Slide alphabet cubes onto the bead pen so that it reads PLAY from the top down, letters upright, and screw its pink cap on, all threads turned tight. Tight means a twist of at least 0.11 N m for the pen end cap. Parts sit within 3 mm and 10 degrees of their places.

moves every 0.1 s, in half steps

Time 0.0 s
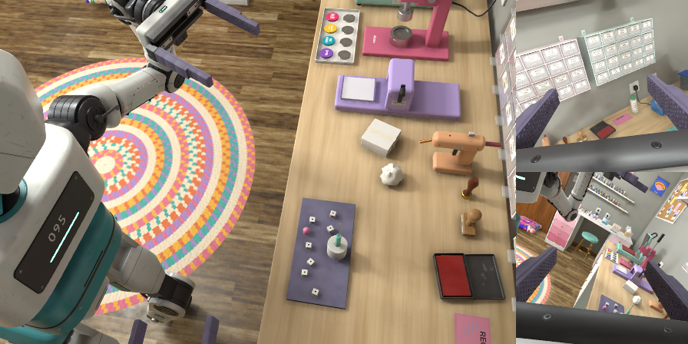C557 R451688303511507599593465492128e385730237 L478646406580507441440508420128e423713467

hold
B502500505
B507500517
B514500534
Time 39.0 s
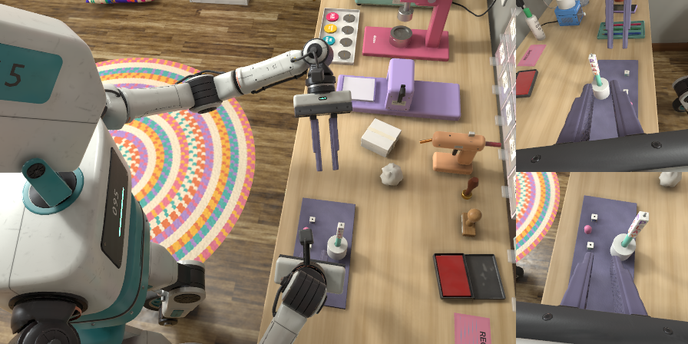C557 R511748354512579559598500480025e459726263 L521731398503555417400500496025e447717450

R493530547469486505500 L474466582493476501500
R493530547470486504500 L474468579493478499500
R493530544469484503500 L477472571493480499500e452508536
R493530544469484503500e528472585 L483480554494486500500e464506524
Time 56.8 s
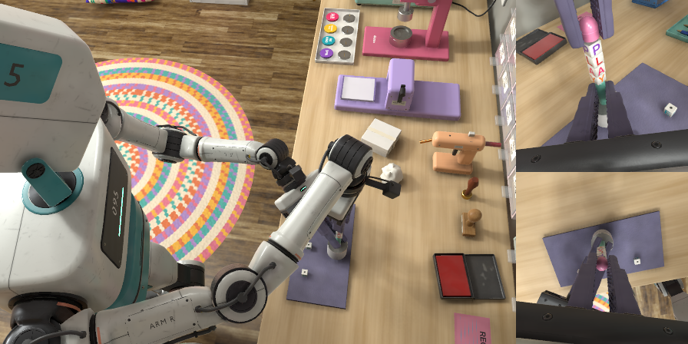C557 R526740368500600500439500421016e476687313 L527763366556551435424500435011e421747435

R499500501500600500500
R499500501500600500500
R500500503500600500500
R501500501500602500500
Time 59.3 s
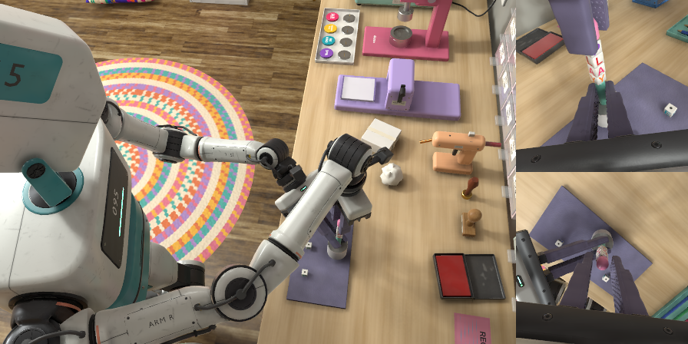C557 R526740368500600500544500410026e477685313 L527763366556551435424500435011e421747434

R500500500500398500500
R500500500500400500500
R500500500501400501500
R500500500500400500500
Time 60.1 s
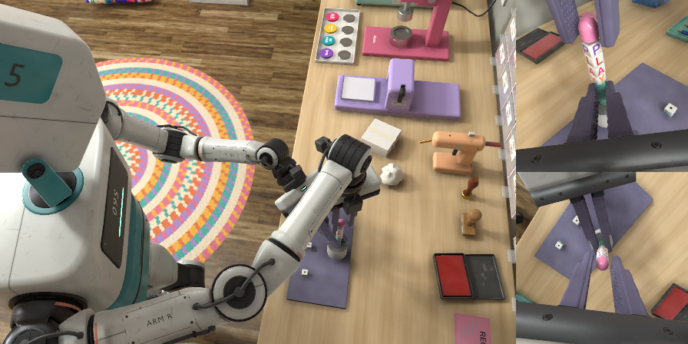C557 R526740368501600500591500542026e477683312 L527763366556552435424500435011e421747434

R500500500500400500500
R499500499500400500500
R500500500500400500500
R500500500499398501500
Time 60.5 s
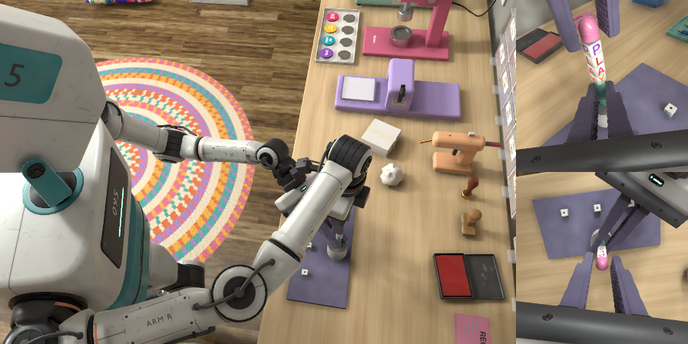C557 R526740368500600500537499593026e477682311 L527763366556552435424500435011e421747434

R500500500499398501500
R500500500500406500500
R500500500501442499500
hold
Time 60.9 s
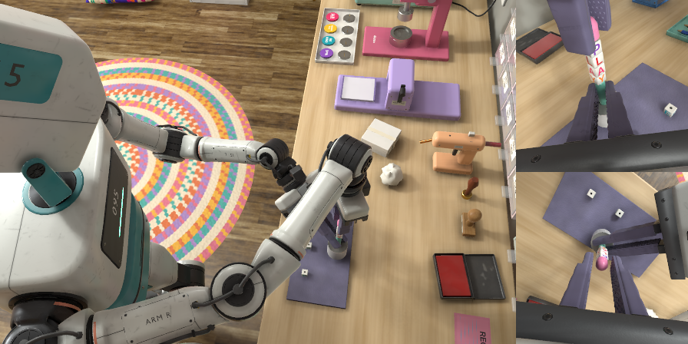C557 R526740368500600500476500597026e477681311 L527763366556551435424500435011e421747434

R500500500
R500500500499500501474
hold
hold
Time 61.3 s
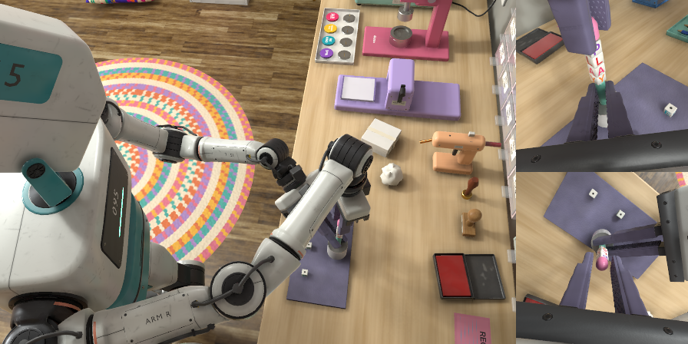C557 R526740368500600500473500596026e477681312 L527763366556551435424500435011e421747434

hold
hold
hold
R500500500500508500500
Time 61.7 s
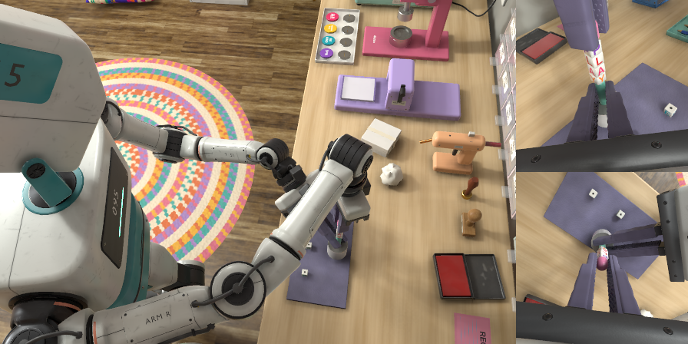C557 R526740368500600500473500596016e477681312 L528763366556551435424500435011e421747434

R500500500500544500500
R500500500500580500500
R500500500500596500500e499510499
R500500500500600500500
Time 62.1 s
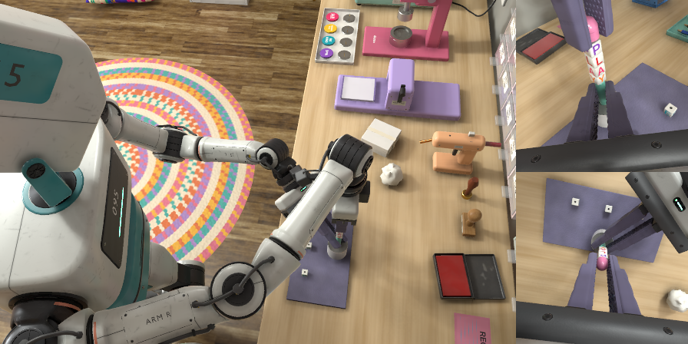C557 R526740368500600500524500597016e477682312 L527763366556552435424500435011e421747434

R501500501500602500500
R501500501499602499500
R500500500499600499500
R500500500501600499500
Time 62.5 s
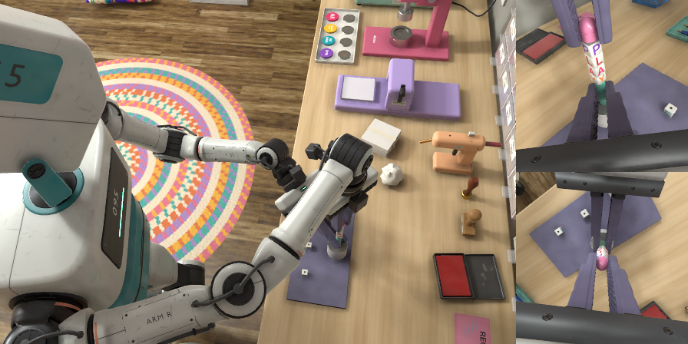C557 R526740368500600500585501553016e477683313 L527763366556551435424500435011e421747435

R500500500501600499500
R500500500500600500500
R501500501499602499500e497510506
R500500500499602499500
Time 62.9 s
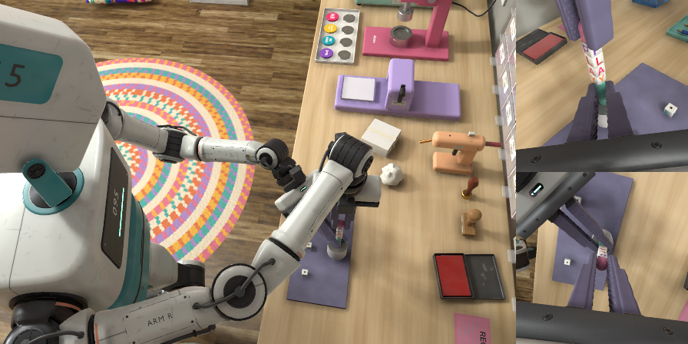C557 R526740368500600500598500479016e477684313 L527763366556551435424500435011e421747435

R500500500500600500500
R500500500500600500500
R500500500499602499500
R500500500499602499500
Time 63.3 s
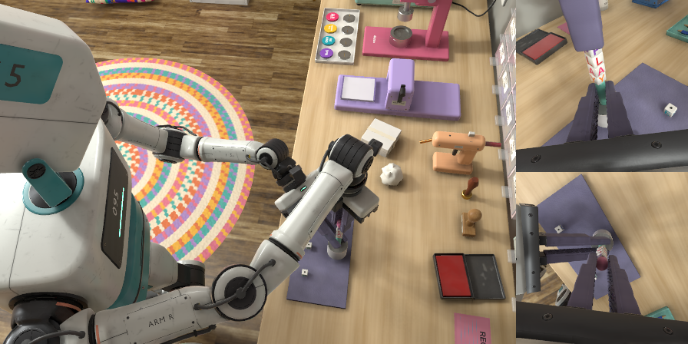C557 R526740368500600500556500417016e477685313 L527763366556551435424500435011e421747435

R500500500500600500500
R500500500500600500500
R500500500499600499500
R500500500499600499500
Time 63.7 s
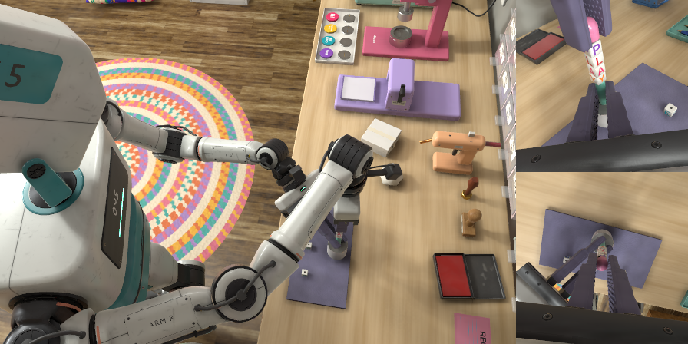C557 R526740368500600500492500400016e477686313 L527763366556551435424500435011e421747435

R500500500500602500500e497512506
R500500500500602500500
R500500500500600500500
R499500501500600500500
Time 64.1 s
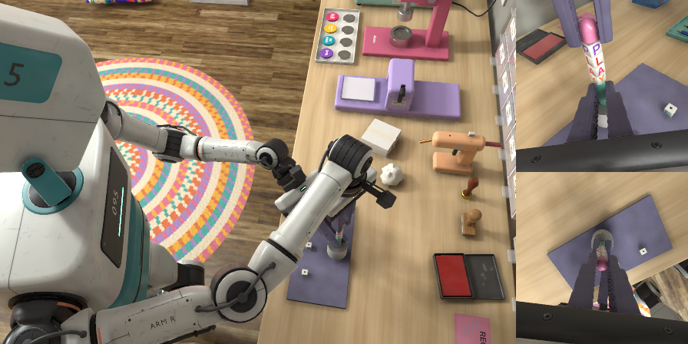C557 R526740368500600500419500442016e476688314 L527763366556551435424500435011e421747434

R499500501500602500500
R499500501500600500500
R500500500500600500500
R500500500500594500510
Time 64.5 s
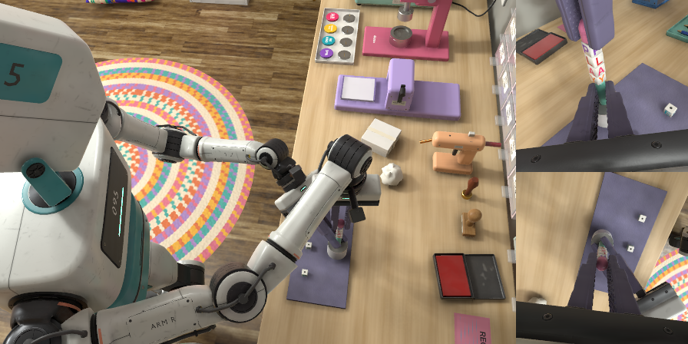C557 R526740368500600500400500505016e476689314 L527763366556551435424500435011e421747435

R500500500500558500500
R500500500500520500500
hold
hold
hold
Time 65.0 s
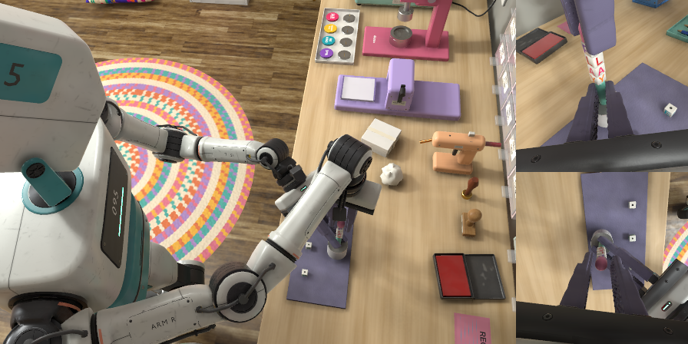C557 R526740368500600500408500540026e476689315 L527763366556552435424500435011e421747434

R501500501500458500500
R501500501500414500500
R500500500500400500500
R500500497500400500500
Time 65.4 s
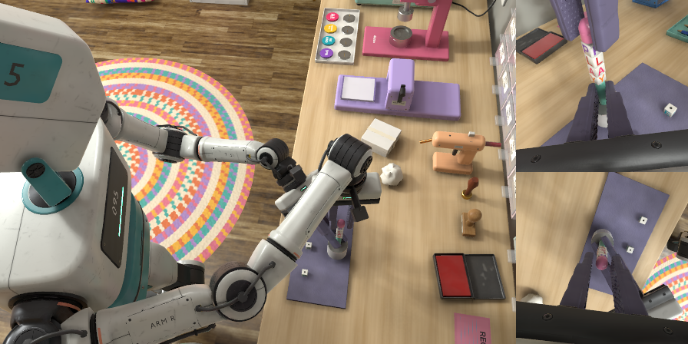C557 R526740368500600500400500499026e476688314 L527763366556552435424500435011e421747434

R500500500500398500500e500500500
R500500500500398500500
R500502500500400500500
R500500500500400500500
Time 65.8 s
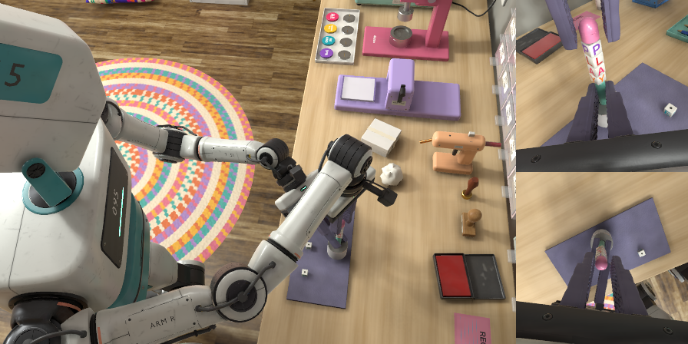C557 R526740368500600500436500423026e476687314 L527763366556552435424500435011e421747434

R501500501500400500500
R501500501500400500500
R500500500500400500500
R500500500500398500500
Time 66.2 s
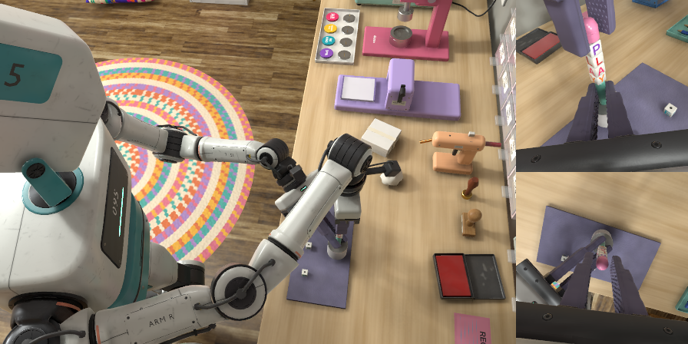C557 R526740368500600499507499400026e476686313 L527763366556552435424500435011e421747434

R500500500501398501500
R500500500501400501500
R501500499501400499500
R500500500500400500500
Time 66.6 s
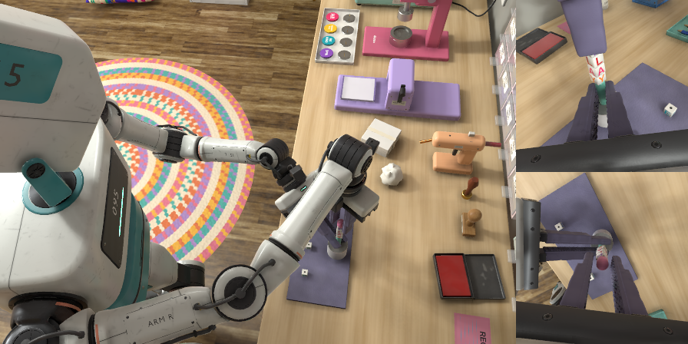C557 R526740368500600500575500433026e477684312 L527763366556552435424500435011e421747434

R500500500500400500500
R499498501500398500500e500502500
R500498500500398500500
R499502501501400501500
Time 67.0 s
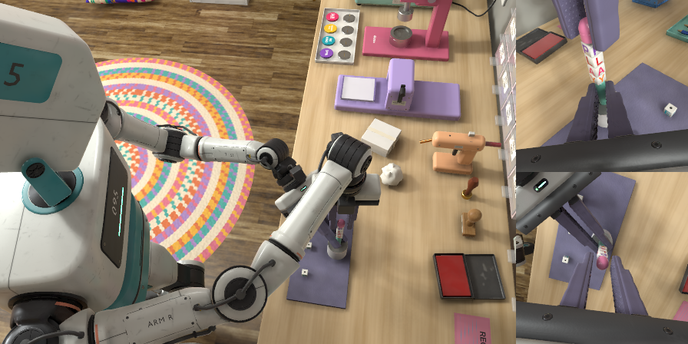C557 R526740368500600500600500504026e477684312 L527763366556552435424500435011e421747434

R500502500500400500500
R501500499500400500500
R500498500500400500500
R500498500500400500500
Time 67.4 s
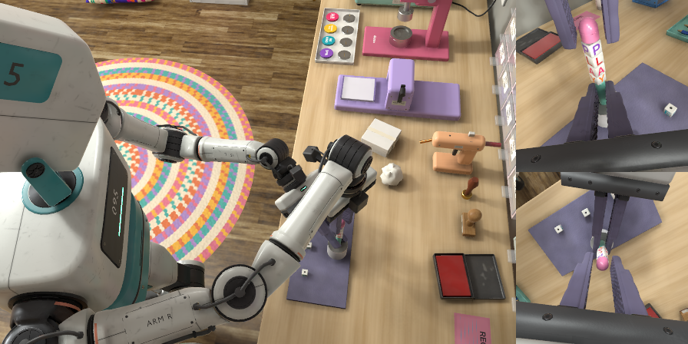C557 R526740368500600500576500565026e477683311 L527763366556552435424500435011e421747434

R500500500500398500500
R500502500500398500500
R500500500500400500500
R500500500500408500500
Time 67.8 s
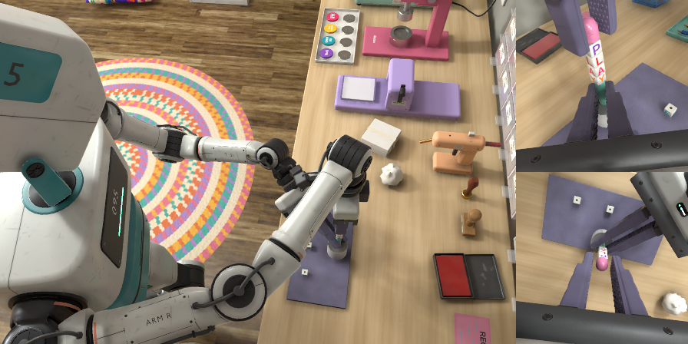C557 R526740368500600500499500600026e477682311 L527763366556552435424500435011e421747434

R501500499500442500500
hold
hold
R500500500500500500474
hold
